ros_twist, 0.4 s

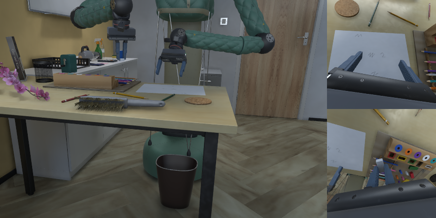R 703 -186 883, -15 -9 -99, 53 -85 0, 16. L 609 13 811, 63 -11 -77, -15 -99 1, 104. Base. Camera 1739 190 958, -95 -17 -27, -18 98 2

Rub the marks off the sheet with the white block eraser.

right_twist: {linear: {x: -0.060, y: 0.204, z: -0.070}, angular: {x: 0.00, y: 0.06, z: -0.83}}
right_gripper: {position: 0.000}
left_twist: {linear: {x: 0.061, y: -0.029, z: -0.095}, angular: {x: -0.02, y: -0.20, z: -0.05}}
left_gripper: {position: 0.104}
cmd_vel: {linear: {x: 0.000, y: 0.000}, angular: {z: 0.000}}
